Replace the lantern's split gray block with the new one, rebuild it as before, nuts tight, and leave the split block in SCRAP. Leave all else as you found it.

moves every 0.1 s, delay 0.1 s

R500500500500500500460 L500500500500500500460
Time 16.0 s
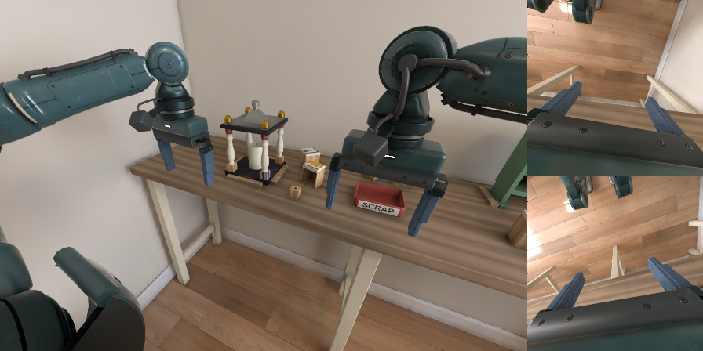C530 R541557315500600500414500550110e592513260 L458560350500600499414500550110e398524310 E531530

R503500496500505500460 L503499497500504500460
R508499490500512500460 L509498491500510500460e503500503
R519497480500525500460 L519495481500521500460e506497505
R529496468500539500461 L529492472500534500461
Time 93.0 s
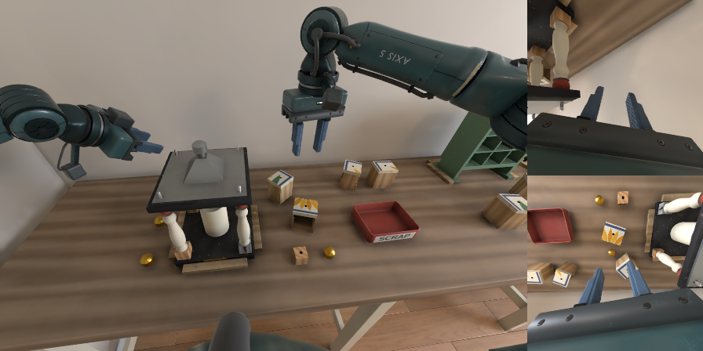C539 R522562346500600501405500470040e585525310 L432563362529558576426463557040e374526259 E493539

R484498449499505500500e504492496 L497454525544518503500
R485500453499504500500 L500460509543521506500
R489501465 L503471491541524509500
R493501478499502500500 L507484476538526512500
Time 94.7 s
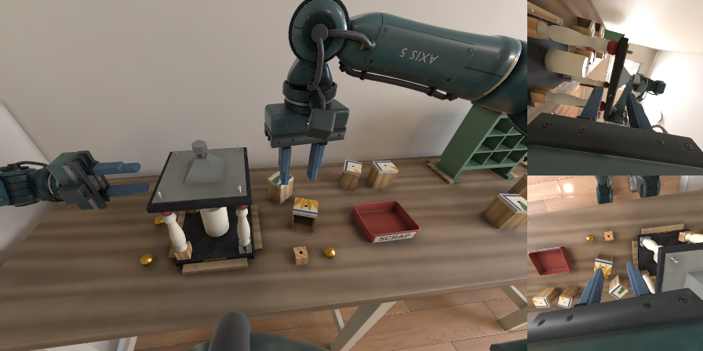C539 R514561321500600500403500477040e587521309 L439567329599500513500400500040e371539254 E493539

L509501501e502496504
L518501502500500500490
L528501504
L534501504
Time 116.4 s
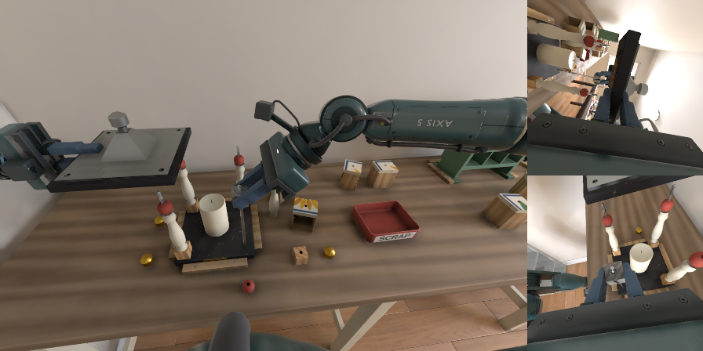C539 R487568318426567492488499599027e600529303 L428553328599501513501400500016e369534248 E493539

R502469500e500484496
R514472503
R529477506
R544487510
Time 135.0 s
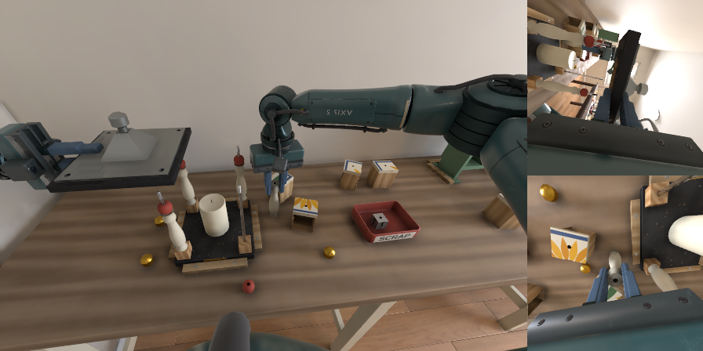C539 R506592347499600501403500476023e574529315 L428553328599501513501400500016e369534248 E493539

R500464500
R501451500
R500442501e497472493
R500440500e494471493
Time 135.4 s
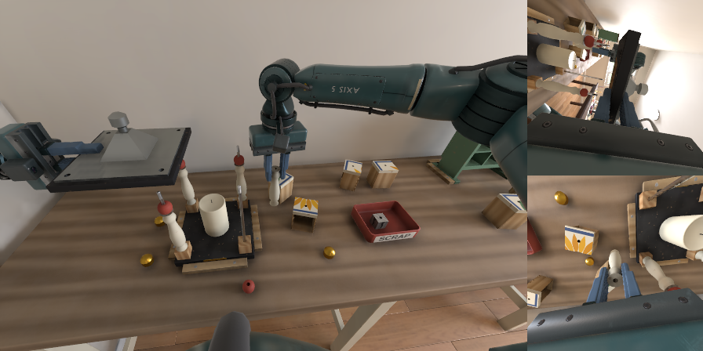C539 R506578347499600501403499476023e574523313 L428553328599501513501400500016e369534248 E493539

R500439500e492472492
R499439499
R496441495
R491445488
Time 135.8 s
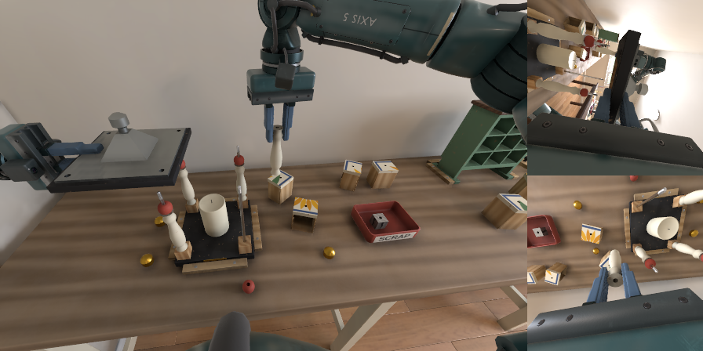C539 R506552347499600501403499476023e571511310 L428553328599501513501400500016e369534248 E493539

R481459474
R471477462
R467493456
R469503458e487490495
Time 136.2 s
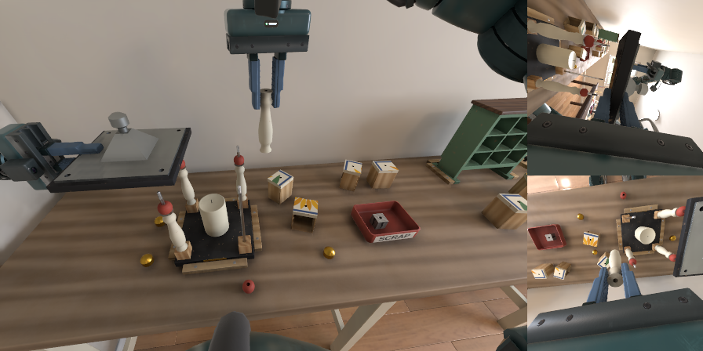C539 R498534336499600501403500476023e564502307 L428553328599501513501400500016e369534248 E493539

R477507468
R486509480
R493506492
R498502498
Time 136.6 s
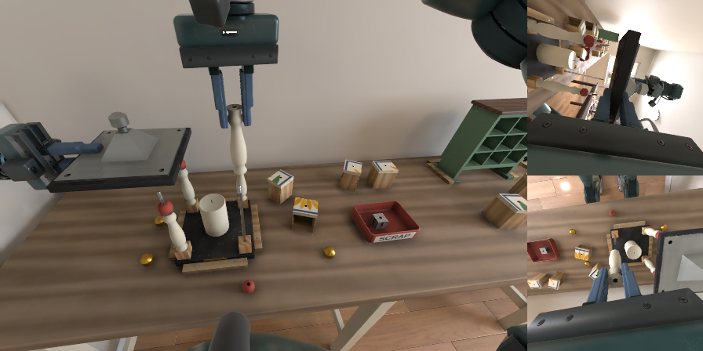C539 R488536322500600501403500476023e560499305 L428553328599501513501400500016e369534248 E493539

R500500500
hold
hold
R501502496
R502504491
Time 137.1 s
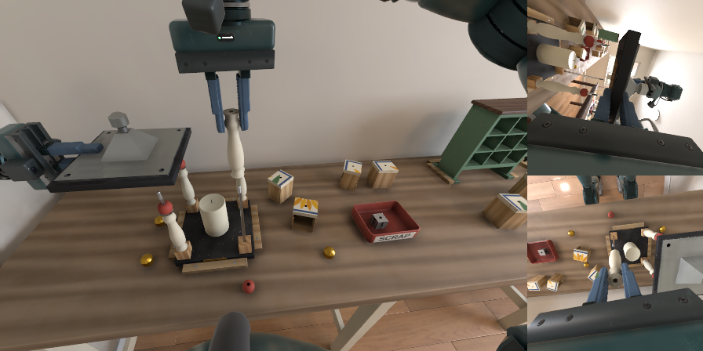C539 R487537322499600501403500476023e559500305 L428553328599501513501400500016e369534248 E493539

R502505489
R502505490
R502503494
R501502498
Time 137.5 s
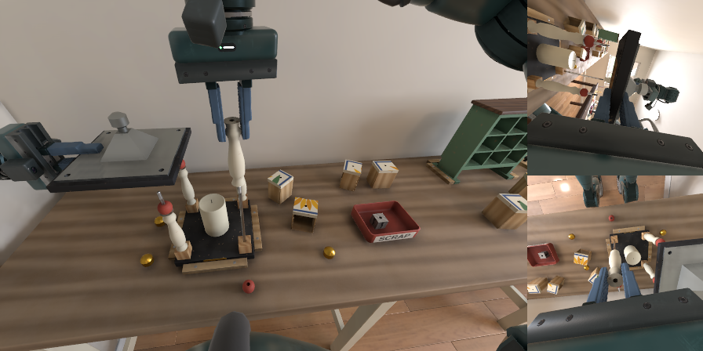C539 R488539318499600501403500476023e561500305 L428553328599501513501400500016e369534248 E493539

R500503500
R500505500
hold
R500501500
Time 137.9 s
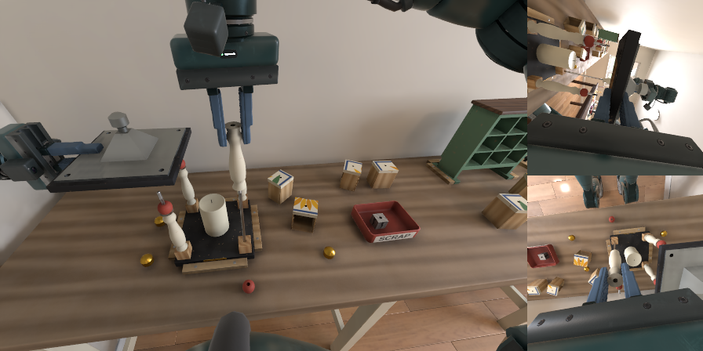C539 R488540317499600501403500476023e562500306 L428553328599501513501400500016e369534248 E493539

hold
R500500500
R500501500
R500504500
R500508500
R501509500
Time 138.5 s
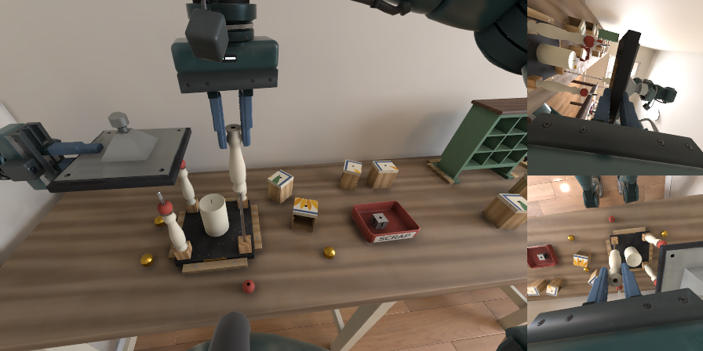C539 R488541317499600501403500476023e562501306 L428553328599501513501400500016e369534248 E493539

R500507500
hold
hold
R500502500
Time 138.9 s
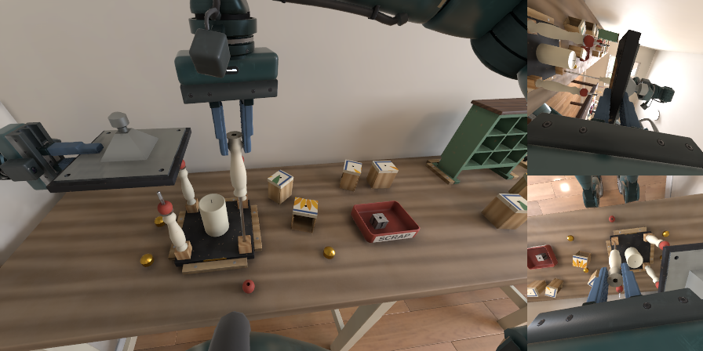C539 R488544318500600501403500476023e562502307 L428553328599501513501400500016e369534248 E493539

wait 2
R499502499
R499501498
R499501498500500500500
hold
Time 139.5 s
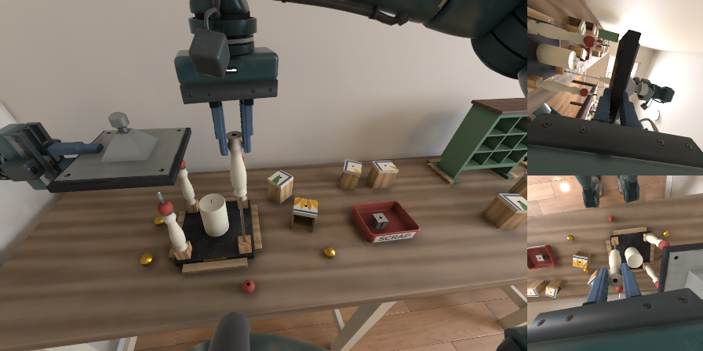C539 R488544317500600501403500476023e562502307 L428553328599501513501400500016e369534248 E493539

R500500500
R501500501
R501500502
R501500503
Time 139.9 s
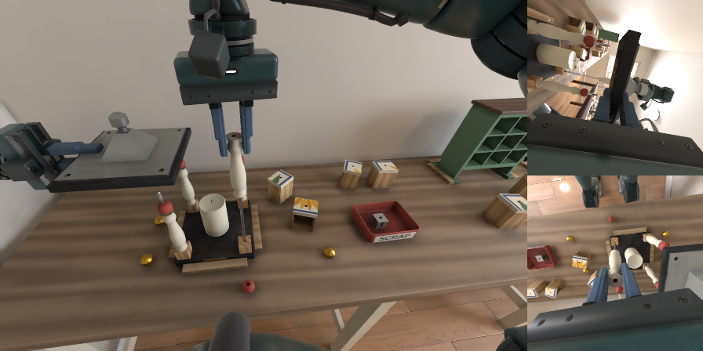C539 R488544317499600501403500476023e562502307 L428553328599501513501400500016e369534248 E493539

hold
hold
R500499499
hold
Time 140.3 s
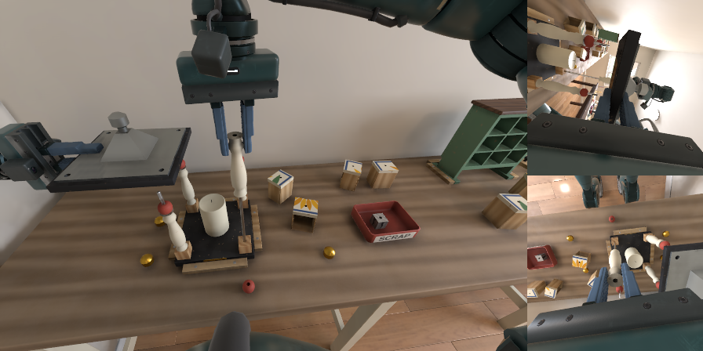C539 R489544318499600501403499476023e562502307 L428553328599501513501400500016e369534248 E493539

R499500499
R499501499
hold
hold
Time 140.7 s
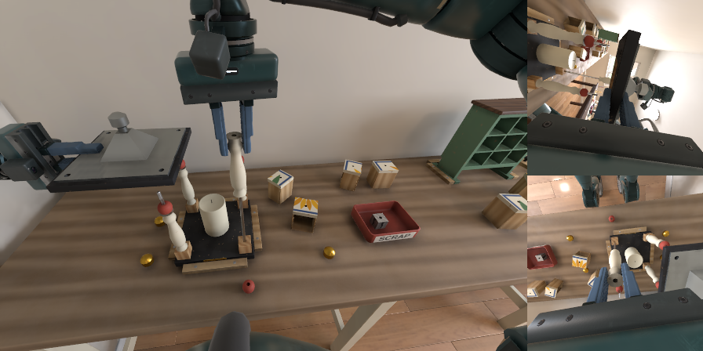C539 R488544317499600501403500476023e562502307 L428553328599501513501400500016e369534248 E493539

hold
R500507500
R500514500
R501522500
R501526500e503508504
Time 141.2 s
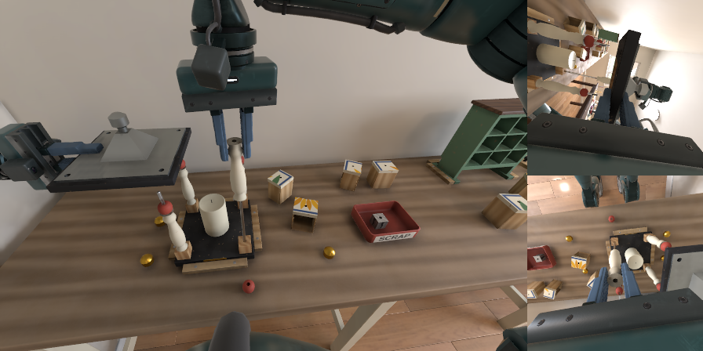C539 R488547317499600501403500476023e563504307 L428553328599501513501400500016e369534248 E493539

R500529500
R500530499
R500530499
R500529500
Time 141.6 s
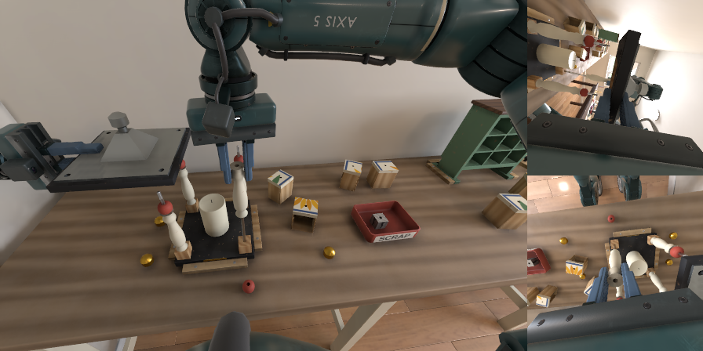C539 R488559317500600501403500476023e564508310 L428553328599501513501400500016e369534248 E493539

R500529500
R500529500
R500527500e500509504
R500524500
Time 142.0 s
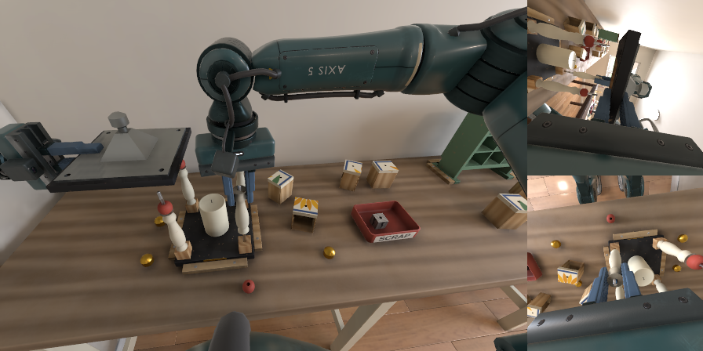C539 R488570317500600501403500476023e564514312 L428553328599501513501400500016e369534248 E493539

R500519499
R500514499
R500508500
hold
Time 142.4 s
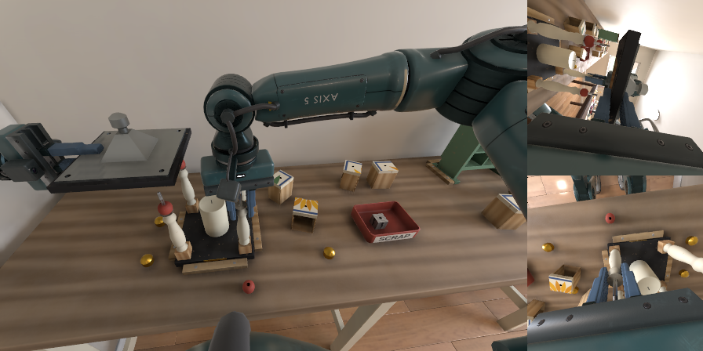C539 R488580317499600501403500476023e564517313 L428553328599501513501400500016e369534248 E493539

hold
hold
R500501500500500500517
R500500500
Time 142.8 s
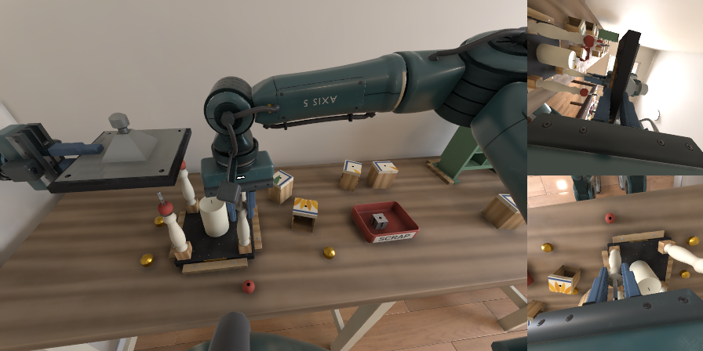C539 R488581318500600501403500476024e563518314 L428553328599501513501400500016e369534248 E493539

R500496500
R500491500
R500484500
R501477499
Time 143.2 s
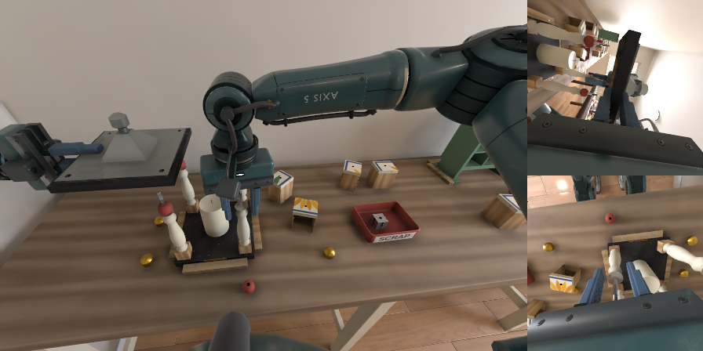C539 R488579317500600501403500476040e564517313 L428553328599501513501400500016e369534248 E493539

R502465492
R503458482
R505472466e505480490
R507495456e505487493
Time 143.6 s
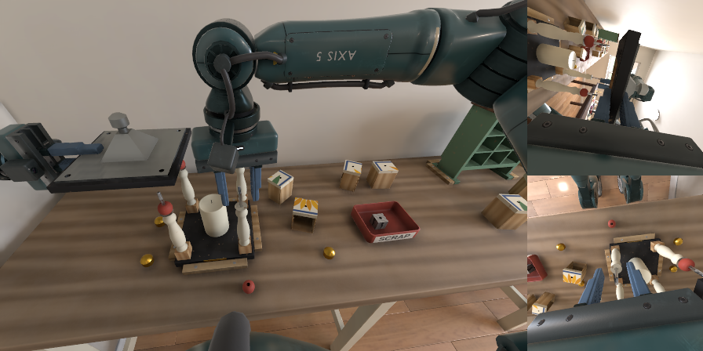C539 R489564312499600501403500476040e565511311 L428553328599501513500400500016e369534248 E493539

R506523462e502500500
R503543474499500500500e498514507
R501555487e494522510
R501557495499500500500e493525511
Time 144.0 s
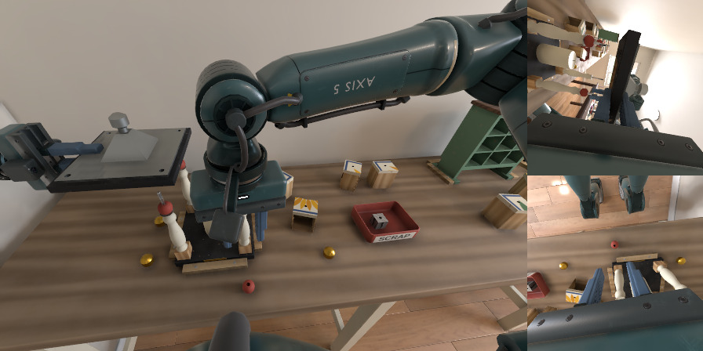C539 R491573299500600501403500476040e566510310 L428553328599501513501400500016e369534248 E493539

R500555499e492525510
R500550500
R500537500
R500522499
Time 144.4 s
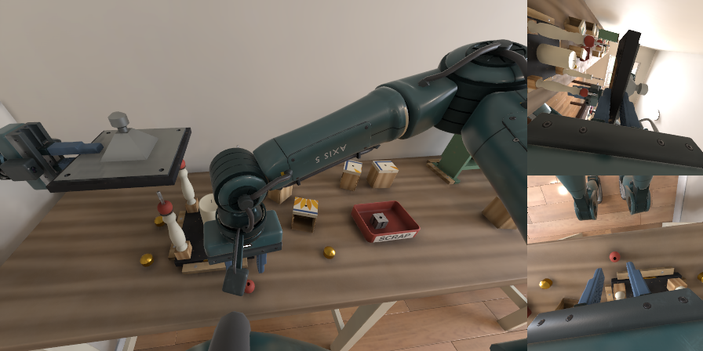C539 R491596297500600500403500476040e562520315 L428553328599501513501400500016e369534248 E493539

R500510500
hold
R500500500
hold
R500501500500500500497
R500505500
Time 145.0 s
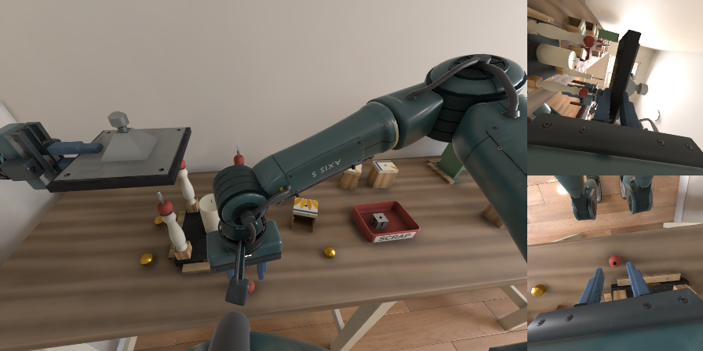C539 R492602297500600500403500476040e561524315 L427553328599501513501400500016e369534248 E493539

R500511500499500500500
R500518499
R500522499
R500520500
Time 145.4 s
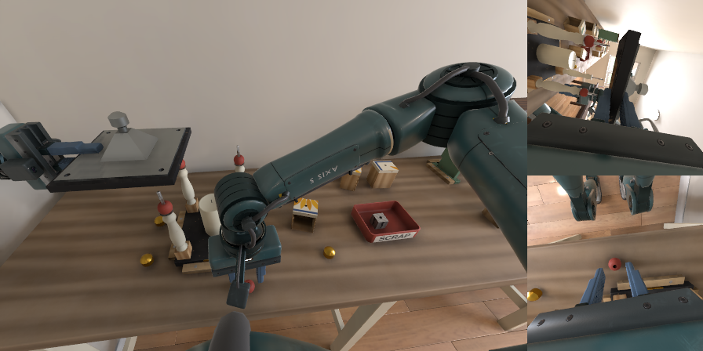C539 R492607297500600500403500476037e560527316 L428553328599501513501400500016e369534248 E493539

R500514500
R500507500
hold
hold
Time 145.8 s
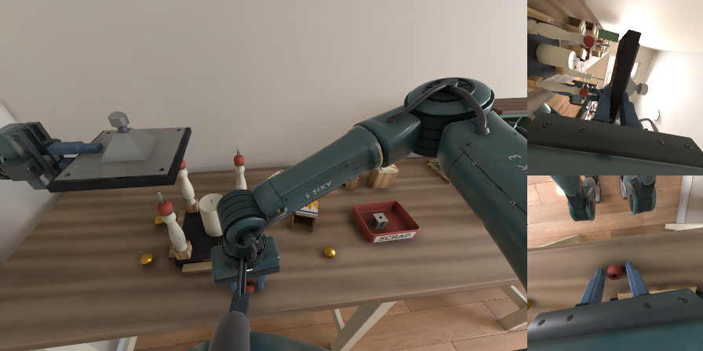C539 R491613297500600500403500476037e559530317 L428553328599501513501400500016e369534248 E493539

R500500500500500500482
hold
hold
hold
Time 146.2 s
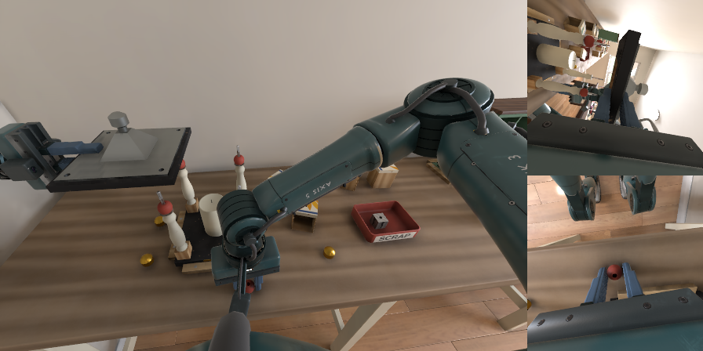C539 R491613297500600500403500476024e559530317 L428553328599501513501400500016e369534248 E493539

hold
R500500499500500500493
R500500499500500500504
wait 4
R501492500
R500483500
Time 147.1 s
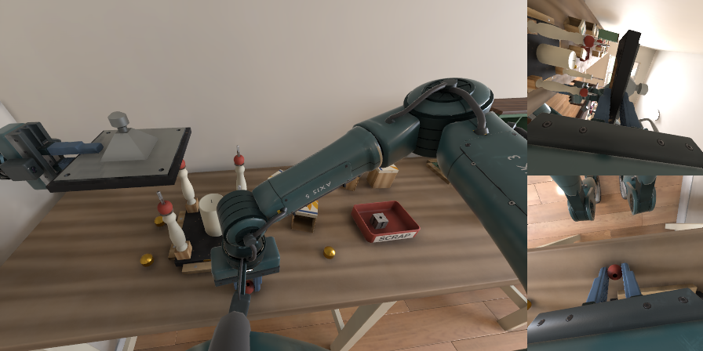C539 R491613297500600500403500476023e559530317 L428553328599501513501400500016e369534248 E493539

R500468501e506479496
R500455501e508473494
R500446501e510471492
R500444500e510472491
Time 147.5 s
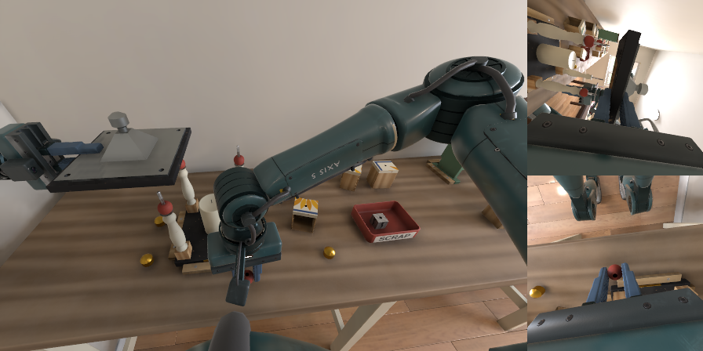C539 R492601297500600500403500477023e561523315 L428553328599501513500400500016e369534248 E493539

R500443500e509474490
R500442501e507474489
R500443502e506475488
R499445506e504478489
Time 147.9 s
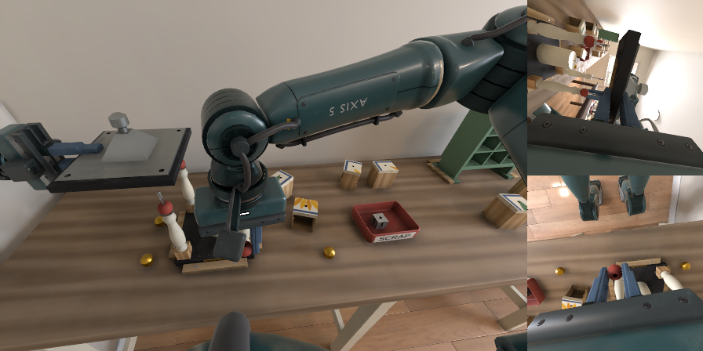C539 R491576297500600500403499477023e565511311 L428553328599501513501400500016e369534248 E493539

R497453520e500486493
R495466534e496494497
R493485544e492502502
R493501546
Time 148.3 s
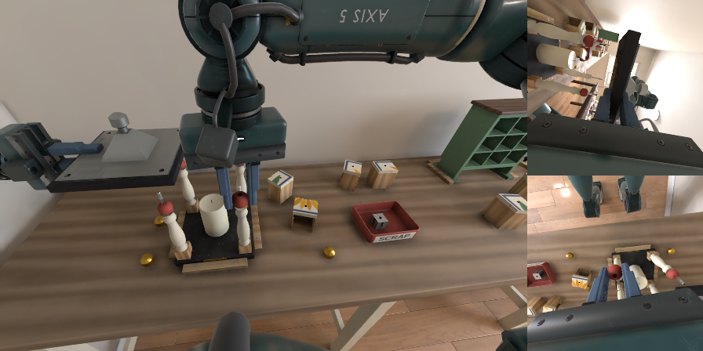C539 R490556305500600499403499476023e566505308 L428553328599501513501400500016e369534248 E493539

R495509536
R497510522
R498506510
hold
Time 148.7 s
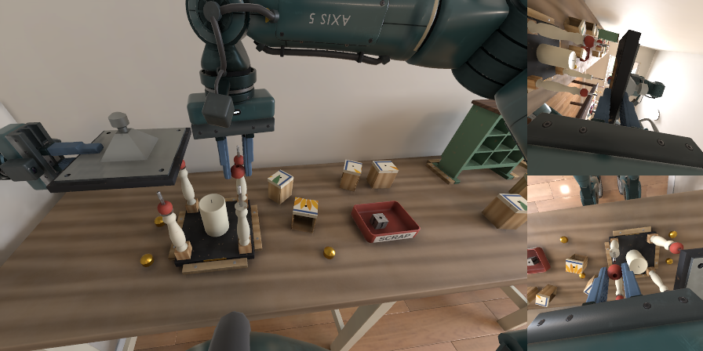C539 R488557320500600499403500476023e563508310 L428553327599501513501400500016e369534248 E493539

hold
hold
R501503496
R502505493
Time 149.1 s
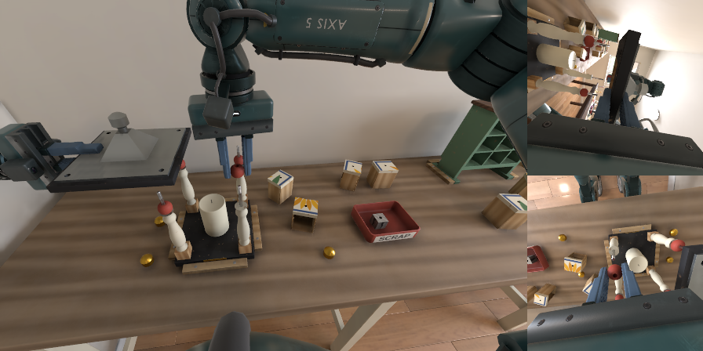C539 R488558321500600500403500476023e562509310 L427553328599501513501400500016e369534248 E493539

R502506492
R502505493
R501503495
R500502498
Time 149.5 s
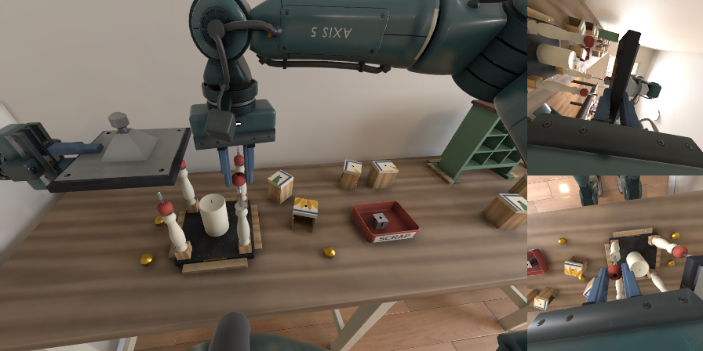C539 R488560318500600500403500477023e564509310 L428553328599501513501400500016e369534248 E493539

R500503500
R500505500
hold
R500501500
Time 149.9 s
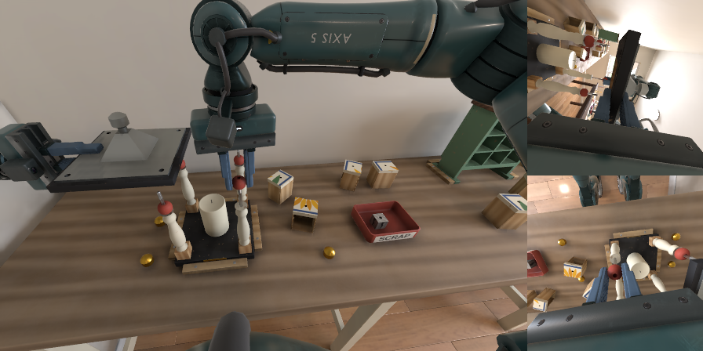C539 R488562318500600499403500477023e564510310 L428553328599501513501400500016e369534248 E493539

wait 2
R500504500
R500508500
R500509500
R500507500
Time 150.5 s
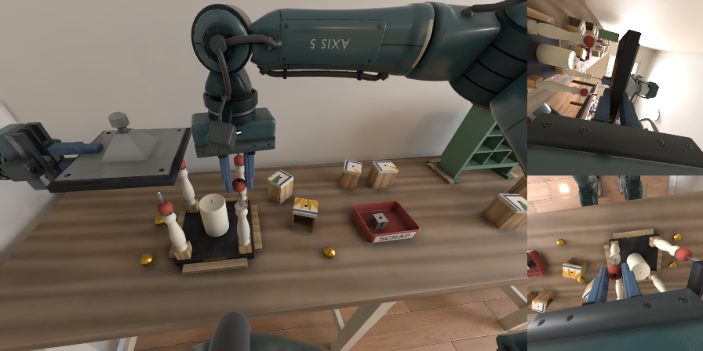C539 R488563318500600500403499477023e564511311 L428553328599501513501400500016e369534248 E493539

R500504500
hold
hold
R500505499
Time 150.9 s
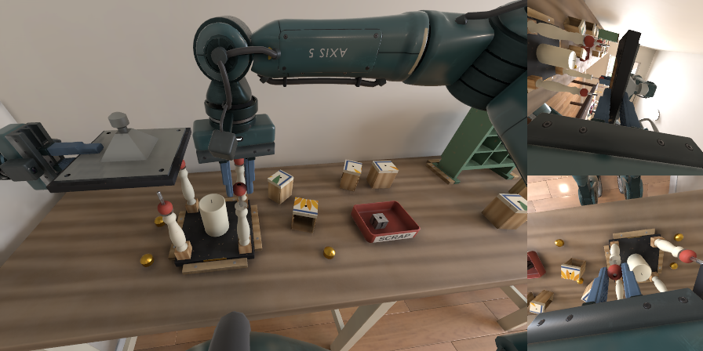C539 R488565318500600500403500477023e564512311 L428553328599501513501400500016e369534248 E493539

R500510499
R500514500
R500515500
R500514500e500503501
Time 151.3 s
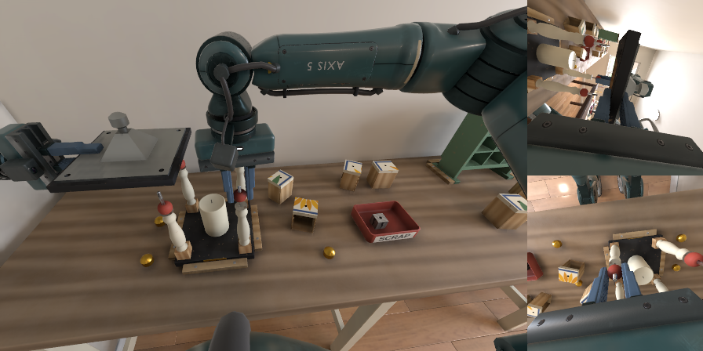C539 R488570318500600500403500477023e564513312 L428553328599501513501400500016e369534248 E493539

R500511500
R500505500
hold
hold
R500501500500500500517
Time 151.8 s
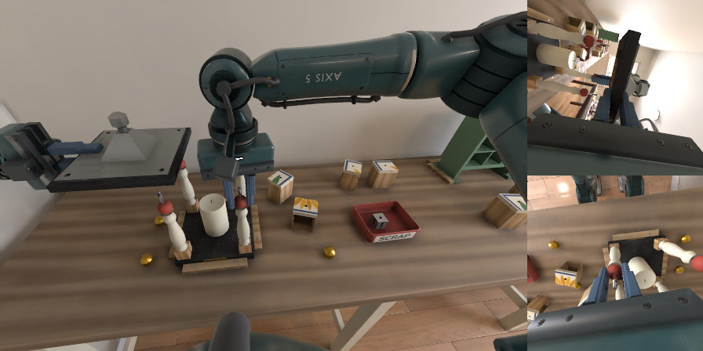C539 R488573318500600500403500477023e564514312 L428553328599501513501400500016e369534248 E493539

R500500500
R500497500
R500492500
R500484500
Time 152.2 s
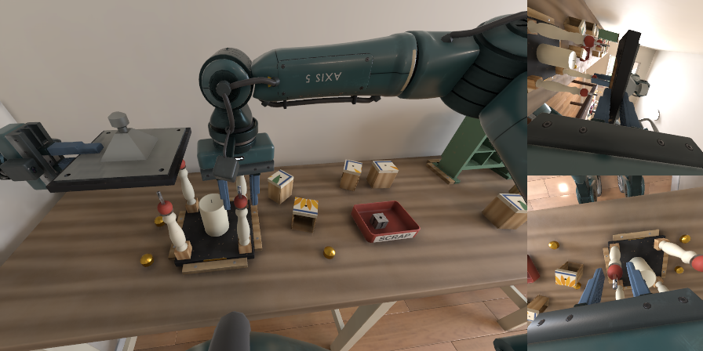C539 R488573318500600500403500476040e564514312 L428553328599501513501400500016e369534248 E493539

R502477500500499500500
R510466499500495500500
R522460499500490500500
R537469499500487500500
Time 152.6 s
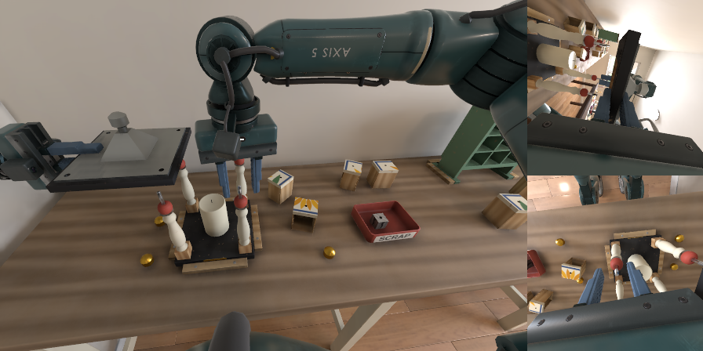C539 R490563318500600500404500473040e565510311 L428553328599501513500400500016e369534248 E493539

R549482498500486500500e545499488
R554493498500488500500e550504485
R556498498500489500500e550510483
R556503498500489499500e549515481
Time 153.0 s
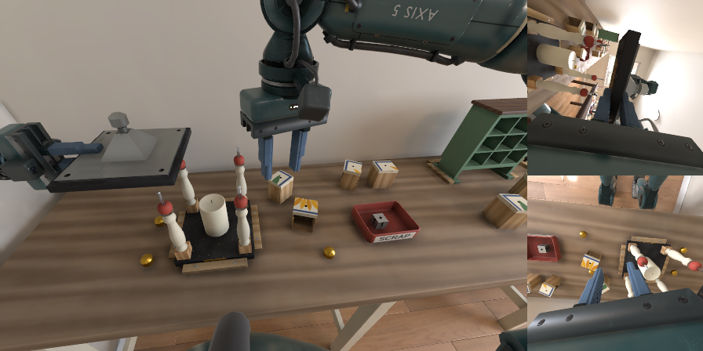C539 R509554317499600500410499456040e583510306 L427553328599501513501400500016e369534248 E493539

R554508498500488499500e546516478 L501499500500500500490
R546521498500487500500 L506500500
R537534499500486499500 L513501501
R522546499500487499500 L523503503
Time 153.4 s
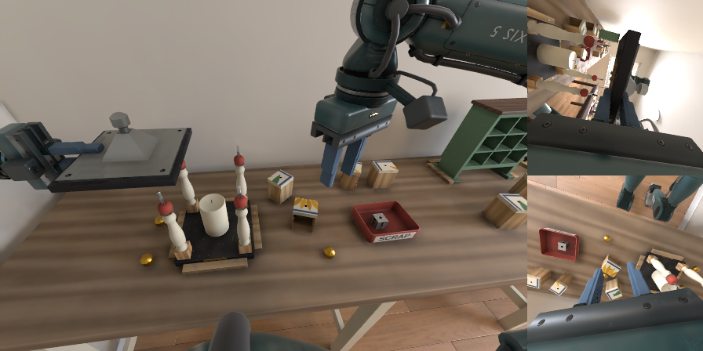C539 R531558317499600500420499440040e603517297 L428553328599501513501400500016e369534248 E493539

R508553500500489500500 L531505504
R501555500500493500500 L536505503
R499555500500496500500e501519503 L537505503e506497516
R499552499 L536505504
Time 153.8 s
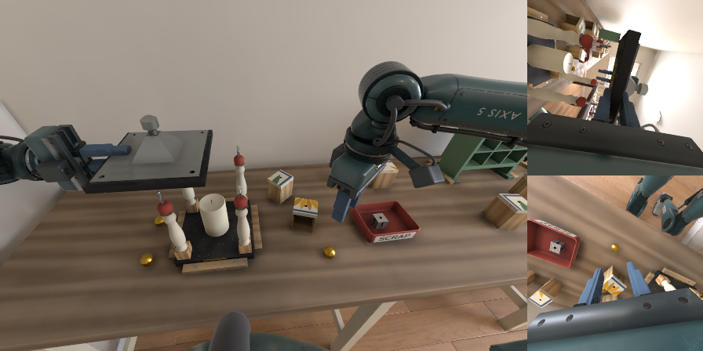C539 R537580317499600500431500428040e610529295 L441555329599501513501400500016e370534252 E493539

R500547499 L534504504501500499506
R500534500 L526504502
R500521500 L517502501
R500510500 L507500500
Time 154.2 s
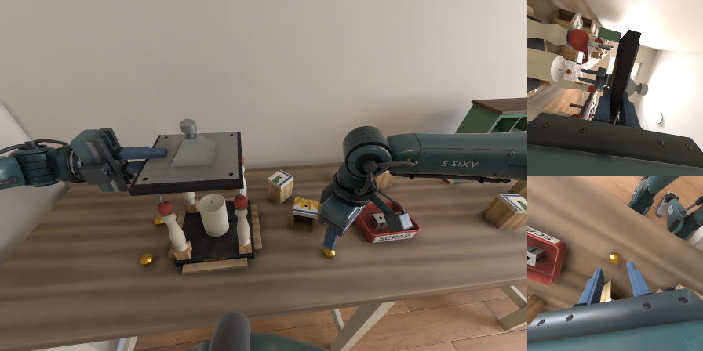C539 R537598316500600500432499427040e609536296 L454557331599501513501400500016e373534258 E493539

L502499500
hold
hold
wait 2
L500504500499500498490
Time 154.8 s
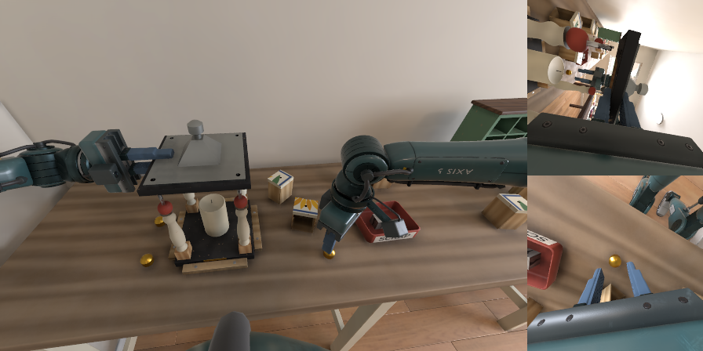C539 R537602317499600500432500427040e609538296 L457557331599501513501400500016e373534259 E493539

L500507500
L500506500500500498500
hold
L500502500
